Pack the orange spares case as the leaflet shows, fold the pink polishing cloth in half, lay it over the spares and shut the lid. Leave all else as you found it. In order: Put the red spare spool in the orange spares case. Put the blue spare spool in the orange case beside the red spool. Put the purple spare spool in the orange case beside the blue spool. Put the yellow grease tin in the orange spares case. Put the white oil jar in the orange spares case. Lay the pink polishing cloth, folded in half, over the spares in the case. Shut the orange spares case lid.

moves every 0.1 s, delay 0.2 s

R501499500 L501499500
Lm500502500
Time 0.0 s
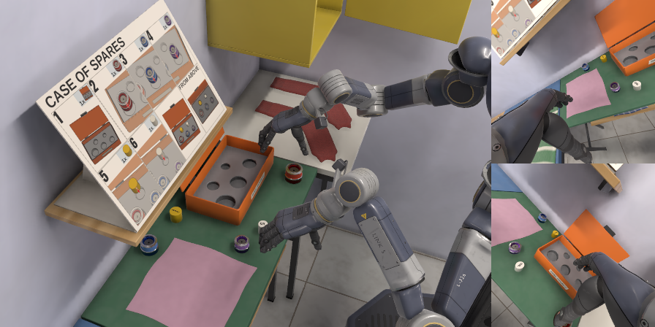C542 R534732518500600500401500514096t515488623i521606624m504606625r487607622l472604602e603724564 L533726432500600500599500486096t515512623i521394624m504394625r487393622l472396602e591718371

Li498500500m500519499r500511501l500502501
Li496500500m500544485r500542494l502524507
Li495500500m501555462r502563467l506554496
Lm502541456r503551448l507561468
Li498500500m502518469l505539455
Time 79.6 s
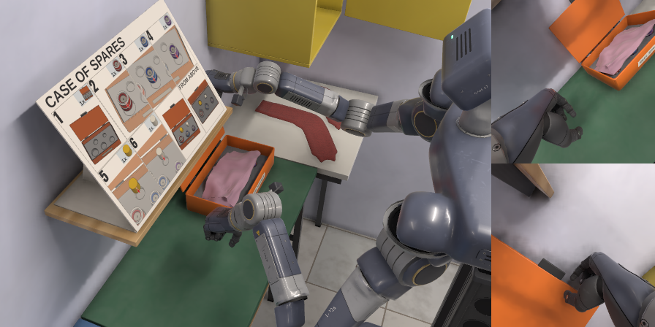C542 R474720557454587519420450533012t515528624i515566625m506543574r490540566l479539559e590723541 L495753457500600500579500439011t515472624i515434625m507456574r490460566l479461559e534735371

hold
hold
hold
hold
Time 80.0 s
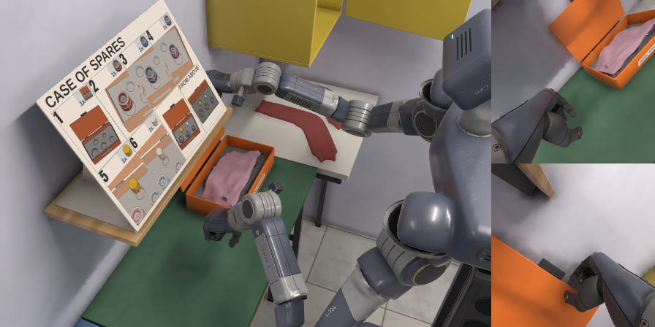C542 R474720557454587519420450533012t515528624i515566625m506543574r490540566l479539559e590723541 L495753456500600501579500439011t515472624i515434625m507456574r490460566l479461559e534735371

R502500500 L501499500
hold
R501499500 L501500500
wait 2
R501504499e501499501 L501499499
R502509499
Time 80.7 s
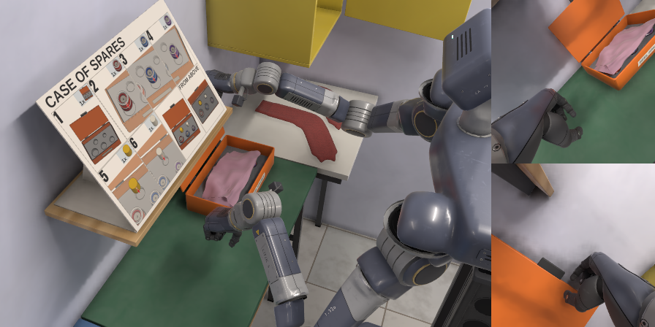C542 R474720558454587519420450533012t515528624i515566625m506543574r490540566l479539559e590723541 L495753457500600501579500439011t515472624i515434625m507456574r490460566l479461559e534735371

R506509498
R510506495
R519501492i500499500
R529498488i501497500
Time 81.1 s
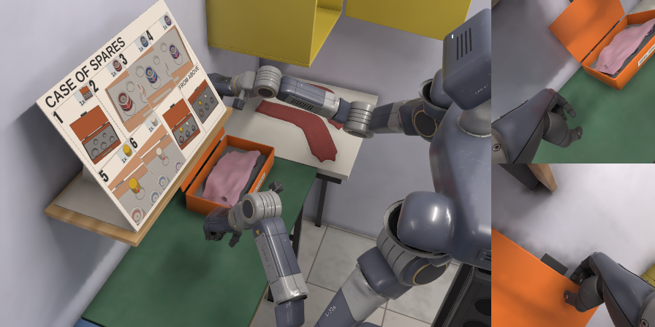C542 R475723557454587519420450533012t515528624i515567626m506543574r490540566l479539559e592724541 L495753457500600501579500439011t515472624i515434625m507456574r490460566l479461559e534735371

R537498485
R541502483e527519492
R543507482i500498499e530521488
R543513482e532524481
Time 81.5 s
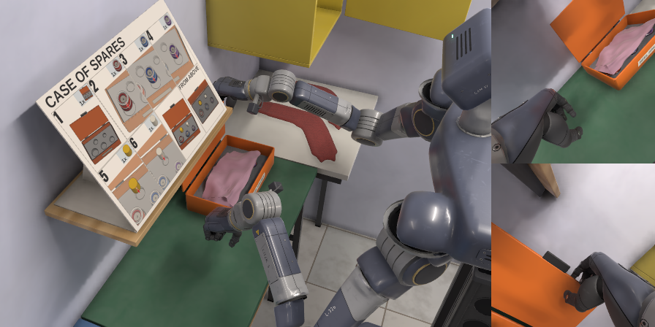C542 R489724552453586519420450533012t515528624i515566626m506543574r490540566l479539559e604733537 L495753457500600501579500439011t515472624i515434625m507456574r490460566l479461559e534735371

R540521483
R535527485500500499500i499500500
R529532487i500501500
R523535490
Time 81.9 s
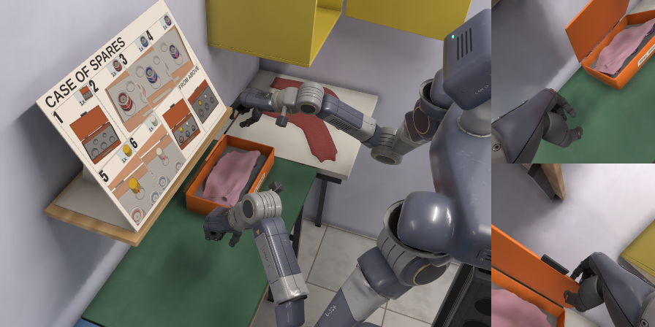C542 R505729545453586519420449533011t515528624i516564625m506543574r490540566l479539559e615742530 L495753457500600501579500439011t515472624i515434625m507456574r490460566l479461559e534735371

R518533492i500501500
R514530494
R510527496
R507524497
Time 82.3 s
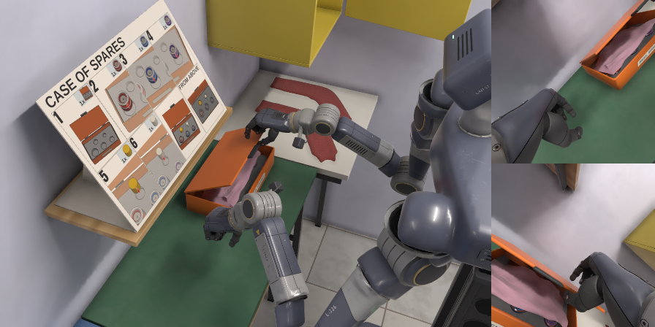C542 R516745541454587519420450533012t515528624i515565625m506544574r490540566l479539559e627753504 L495753457500600501579500439011t515472624i515434625m507456574r490460566l479461559e534735371

R507520497
R508517497
R509513496t500501501
R511508495t500502501e488497460
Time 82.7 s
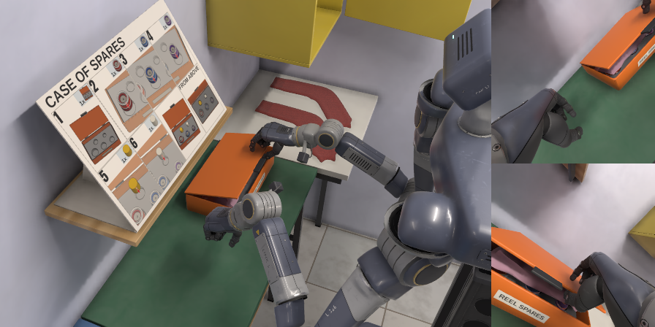C542 R519755539454587519420450533012t515527624i515565625m506544574r490540566l479539559e626755487 L495753457500600501579500439011t515472624i515434625m507456574r490460566l479461559e534735371

R512506495e487495461
R511506496e490494468
R509508497500500500500t500500499
R506510498
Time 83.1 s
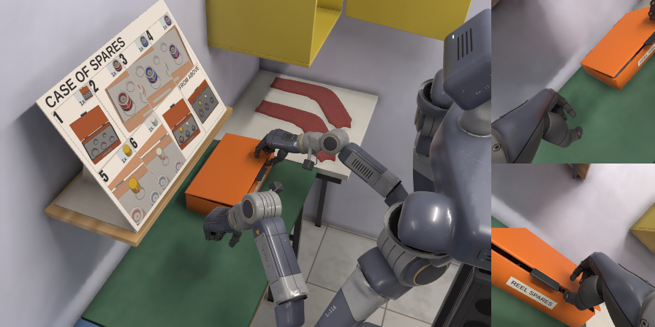C542 R523759537454587519420450533010t515529625i515565625m506544574r490540566l479539559e621753470 L495753457500600501579500439011t515472624i515434625m507456574r490460566l479461559e534735371

R503512499
R502512499
R501514500
R500514500i500497500
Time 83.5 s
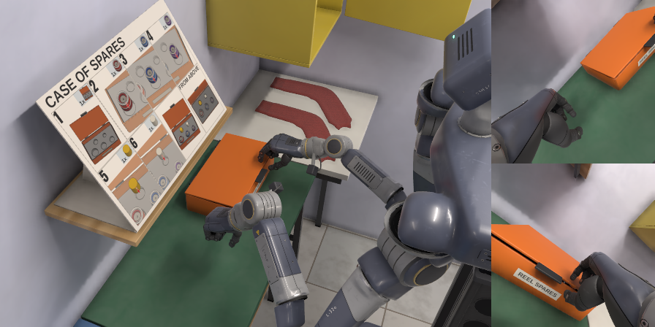C542 R525763537453586520421449533012t515529624i515567625m506544574r490540566l479539559e621752465 L495753456500600501579500439011t515472624i515434625m507456574r490460566l479461559e534735371

hold
R499513501i500495500
Ri501493500
hold
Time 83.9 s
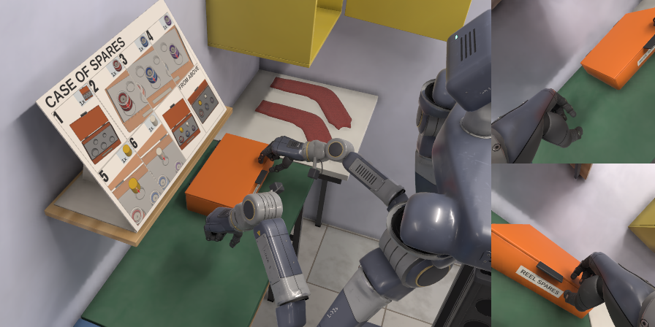C542 R525764536452585520422448533013t515529624i514570626m506544574r490540566l479539559e621751464 L496753456500600501580500439011t515472624i515434625m507456574r490460566l479461559e534735371

R499511502i501492499
R500501500499500498500i501491499
R501488499500500499500
R504474498500500500500i501491498
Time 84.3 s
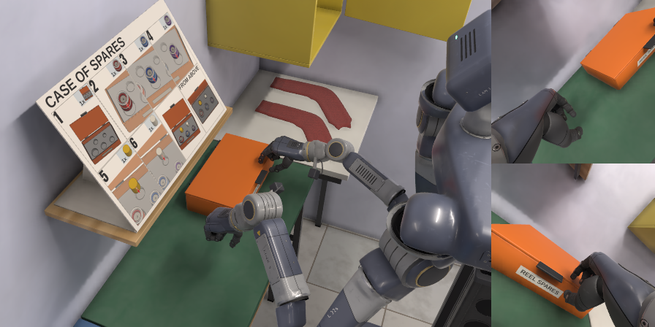C542 R525764536452585520422447533013t515529624i515569626m506543574r490540566l479539559e621751464 L496753456500600501579500439011t515472624i515434625m507456574r490460566l479461559e534735371

R511465496t500496500i500503499e496500499
R524465491t500488500i500516500
R533470487t500484500i499521501
R534476485
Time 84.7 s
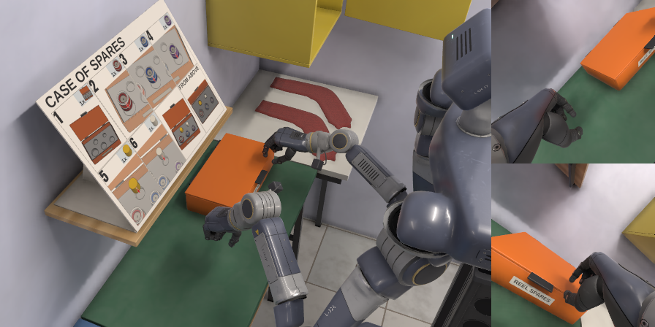C542 R530751535452585521422447533015t515524624i515566625m506544574r490540566l479539559e620750461 L495753457500600501579500439011t515472624i515434625m507456574r490460566l479461559e534735371

R532482487
R524487491
R515492495e498494489
R507497498
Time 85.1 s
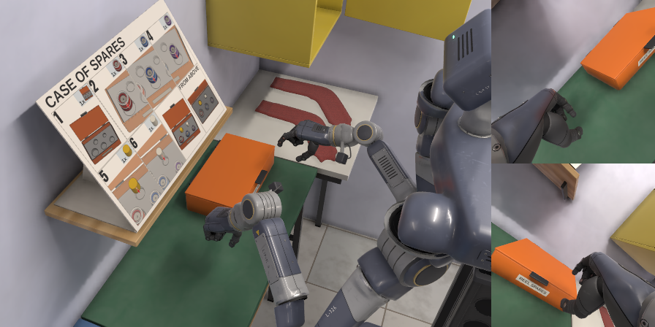C542 R543742529452585521422447533035t515512624i515581626m506544574r490540566l479539559e620746451 L495753456500600501579500439011t515472624i515434625m507456574r490460566l479461559e534735371

hold
hold
hold
hold
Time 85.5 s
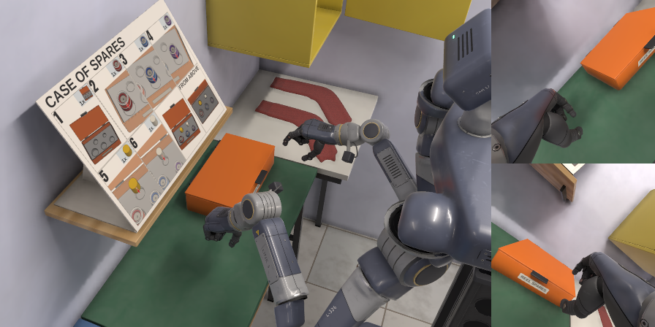C542 R544741529452585521422448533036t515512624i515581626m506544574r490540566l479539559e620745449 L495753457500600501579500439011t515472624i515434625m507456574r490460566l479461559e534735371

hold
hold
hold
hold
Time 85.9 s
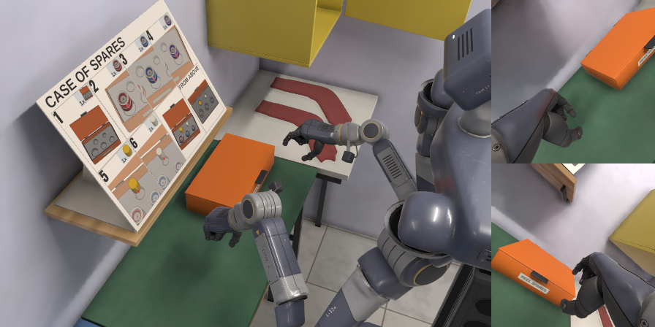C542 R544741528452585520421448533036t515512624i515581626m506544574r490540566l479539559e620745449 L495753457500600501579500439011t515472624i515434625m507456574r490460566l479461559e534735371

hold
hold
hold
hold
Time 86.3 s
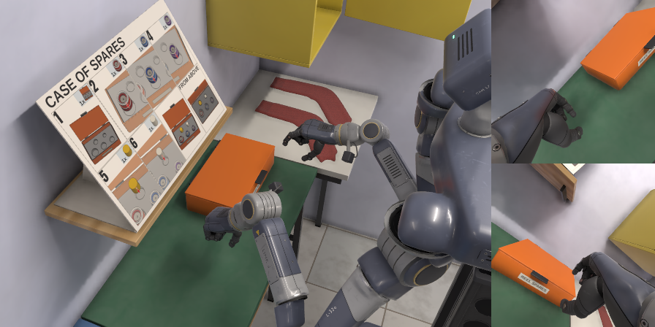C542 R544741528452585520421448533036t515512624i515581626m506544574r490540566l479539559e620745449 L495753457500600501579500439011t515472624i515434625m507456574r490460566l479461559e534735371

done
